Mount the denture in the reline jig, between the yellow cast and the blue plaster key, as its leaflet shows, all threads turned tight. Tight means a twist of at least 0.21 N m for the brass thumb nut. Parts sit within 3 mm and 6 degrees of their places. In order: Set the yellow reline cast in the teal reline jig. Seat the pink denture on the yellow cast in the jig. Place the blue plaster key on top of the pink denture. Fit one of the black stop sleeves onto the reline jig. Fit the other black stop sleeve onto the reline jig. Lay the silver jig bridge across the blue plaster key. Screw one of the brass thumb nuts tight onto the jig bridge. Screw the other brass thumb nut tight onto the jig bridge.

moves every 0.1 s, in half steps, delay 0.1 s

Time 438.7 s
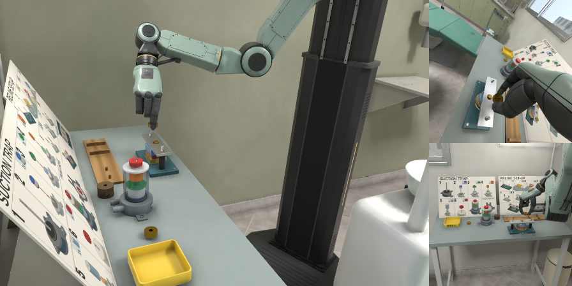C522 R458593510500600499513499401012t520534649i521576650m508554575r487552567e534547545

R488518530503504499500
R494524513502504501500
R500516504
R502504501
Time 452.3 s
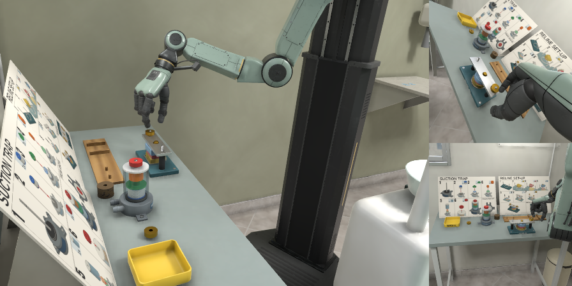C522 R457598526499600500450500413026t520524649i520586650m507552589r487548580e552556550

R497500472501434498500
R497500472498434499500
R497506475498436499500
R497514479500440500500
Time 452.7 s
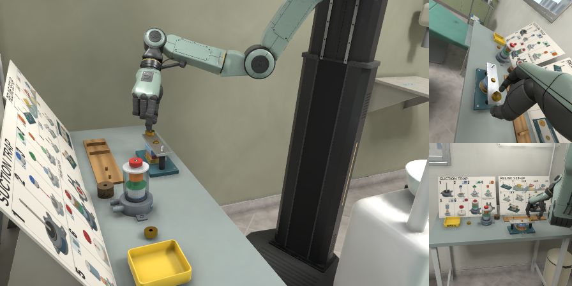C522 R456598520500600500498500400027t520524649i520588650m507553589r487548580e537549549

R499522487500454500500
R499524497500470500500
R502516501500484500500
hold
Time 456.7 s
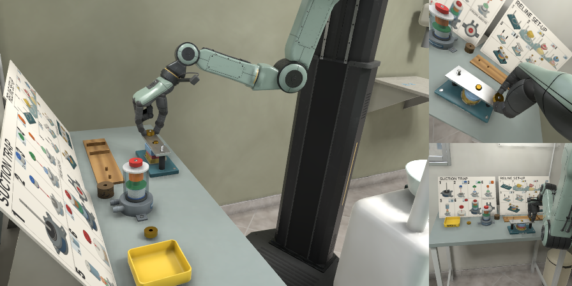C522 R455603518500600500408500461010t517536648i521576650m508554575r487551567e565559546

R501500503500544500500
R502500501502544501500
R502500501500544500500
R502500501500544500500
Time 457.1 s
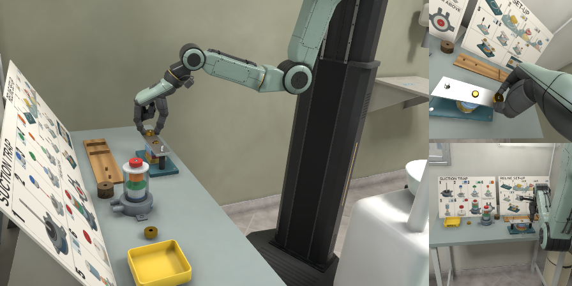C522 R455603518500600500400500493010t516536648i521576650m508554575r487552567e568559544

R502500501501544498500
R502500501501544498500t510527491
R502500501501546498500
R502500501500546500500
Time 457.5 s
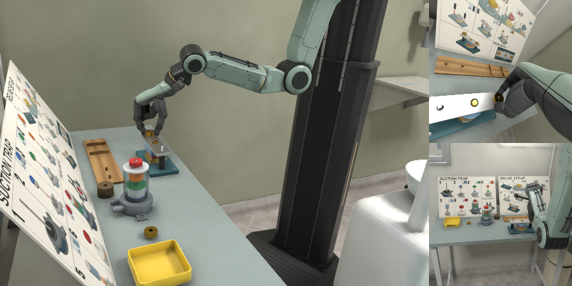C522 R455603518500600500403500526010t515536648i521576650m508554575r487552567e566559542

R503500499500544500500
R503498499501544498500t513527491i504477492
R503500499501546498500
R503500499501546498500
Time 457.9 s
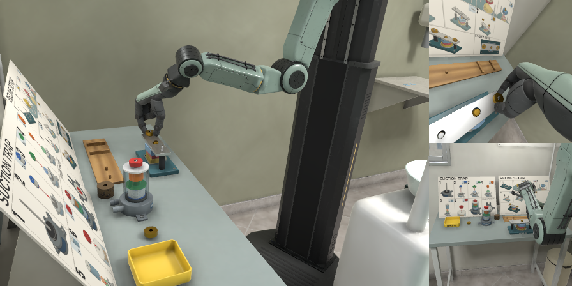C522 R455603518499600500417500557010t514536648i522576650m508554575r487552567e562558538

R501500498501544498500
R501500498500544500500t515527491i501476491
R503500499498544499500t517527491
R501498498499528497500
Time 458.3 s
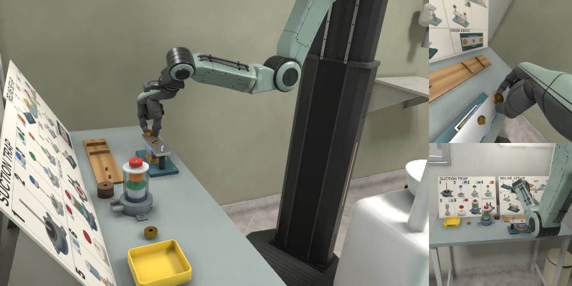C522 R455603518499600500440499580009t512536648i523576650m508554575r487552567e555555534

R495500497502482501500
hold
R493500496499492502500
hold
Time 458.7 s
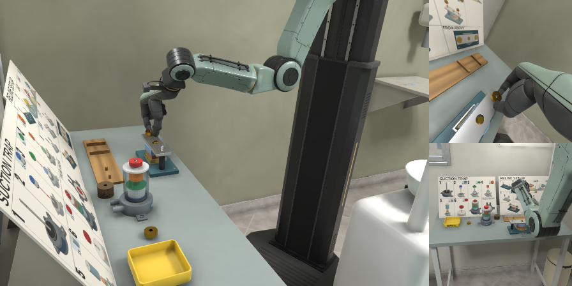C522 R457603519499600501441499581007t518538648i521575649m508554575r487552567e555555534

R490500494
hold
R498502499500500500500t513525491i504477492
hold
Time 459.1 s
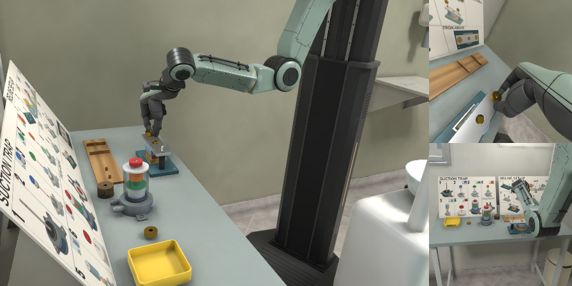C522 R457603519500600501441499581008t518538648i521575649m508554575r487552567e555555534

hold
hold
R498500499500500500500
hold
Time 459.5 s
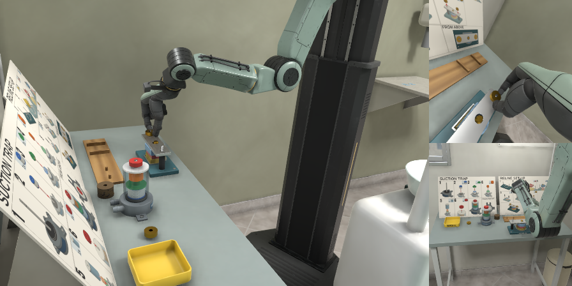C522 R458603519500600501442499581007t521538648i521575649m508554575r487552567e556555534

hold
Rt508525491i503478492
hold
R498500499
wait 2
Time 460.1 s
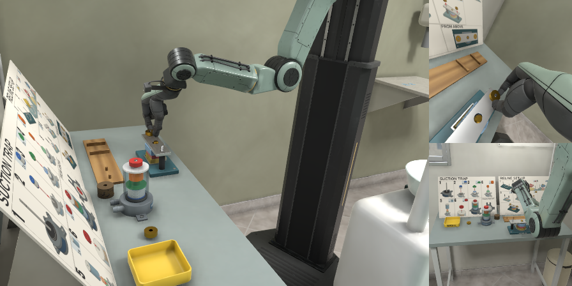C522 R458603520500600501442499581006t523538648i521574649m508554575r487552567e556556534

Rt504525491i504479492
hold
hold
R482498491499496502500t502512496i502490497
R477498488498494503500t501500500i500501500
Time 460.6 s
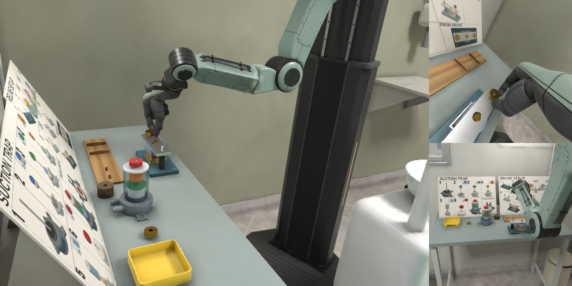C522 R459603520500600502442499582003t524541648i522571649m508554575r487552567e556556534

R477498488498492503500t501499500
R479500489498490503500t502500500
R485500490499490502500t504501499i500498499
R492500495500490500500t506502499i500498499
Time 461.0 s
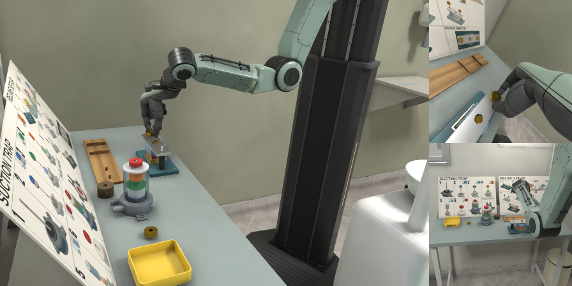C522 R457603519499600501439499579010t519535648i521576650m508554575r487552567e556556534

R493498496500492500500t508499499i500501499m500500501r500500501
R493494496t506494500i499508500m500500502r500498505
R495482497499496502500t503489500i499514500m500499509r500499506
R499468494499494502500t498488500i499513500m500500507r500499506
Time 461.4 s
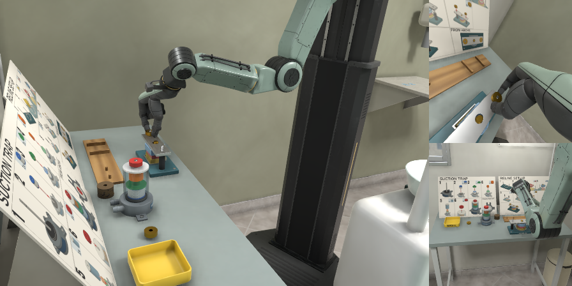C522 R456603518499600501435499576015t525532648i520579649m508554576r487552569e556556534

R504456483500486500500t496493501i500506501m500500507r500499506
R508448465500476500500t496498501m500500506r500498505
R510458435500472500500t497501500m500499506r500498505
R513472409501472498500t498501500i500499500
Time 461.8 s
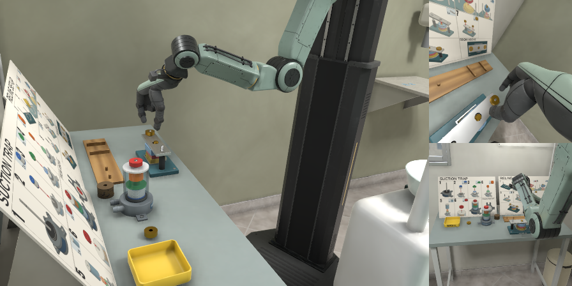C522 R456593514499600501428498569031t522521649i520590650m508553585r487549577e557556534

R516482396501472498500
R515486394498472499500
R515486394498474499500
R517486395498474499500
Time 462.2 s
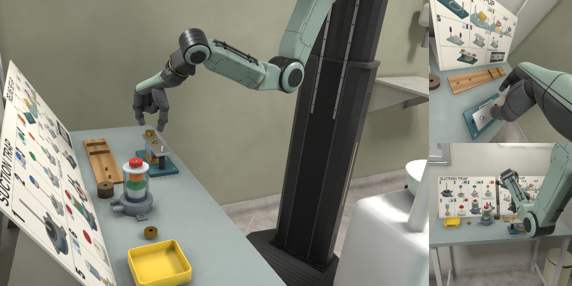C522 R460589493499600501414499552029t520522649i520589650m508552589r487548580e556555528

R517486395498474499500
R515488394498474499500
R515488394500474500500
R517486395499474502500
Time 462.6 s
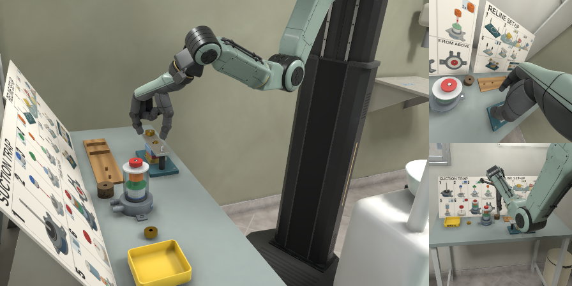C522 R464586469499600501406499534029t520522649i520589650m508552589r487548580e554552519

R517486395497474501500
R515486394498474499500
R515486394498474499500
R515486394498474499500
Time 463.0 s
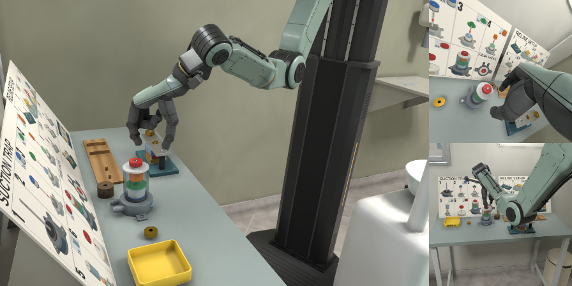C522 R467583446499600501401499515029t520522649i520589650m508552589r487548580e552547509

R514490395498474499500
R517498399497474501500
R513532420497476501500
R507570448500478500500
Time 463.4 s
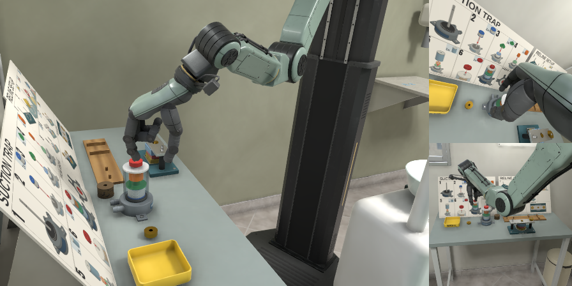C522 R471581422499600501400499495029t520522649i520589650m508552589r487548580e550540497

R502596475498484499500
R499602494497490501500
R497594505497492501500
R498578506497494501500
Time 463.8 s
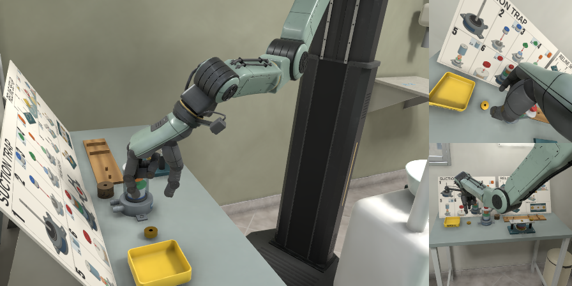C522 R472599415500600502402500482029t520522649i520589650m508552589r487548580e549538495

R498560503497496501500
R498544503499496502500
R498522503
hold
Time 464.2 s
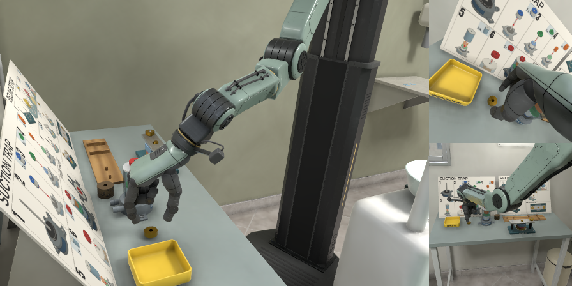C522 R472613415499600501403499478029t520522649i520589650m508552589r487548580e548538495

hold
hold
R501512498500502500500t500501500i500498500
R500526496t500502500
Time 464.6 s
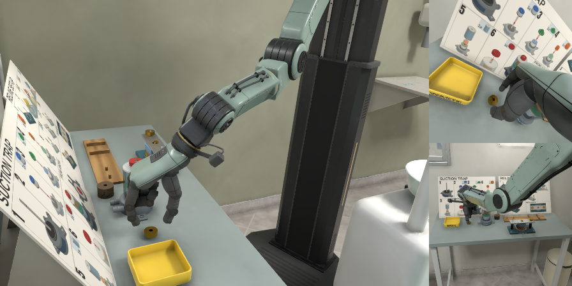C522 R472614415499600501403499478029t520522649i520589650m508552589r487548580e549538495

R499530497500502500500t500508499i500492499m500500498r500500498
R498526499t500502500i500499500m499500500r500500501
R500514500t500505499i500494499r500500499
R500504500t500498500i500502500r500500501
